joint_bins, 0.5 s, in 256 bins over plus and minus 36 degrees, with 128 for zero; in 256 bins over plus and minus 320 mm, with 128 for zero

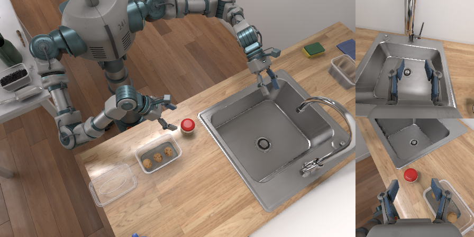R joints 58 14 -43 114 -125 89 12, 482 69 161, 34 62 -70, 87 -50 -2, 77. L joints 47 74 -30 110 53 -56 -141, 595 443 214, 87 1 -48, 5 -100 8, 50. Torso joints 363. Base. Camera 853 -152 991, -38 25 -89, 52 85 1

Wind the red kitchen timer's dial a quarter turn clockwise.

132 105 104 92 116 118 117 204 147 109 122 106 163 104 101 134 128 128 128 128
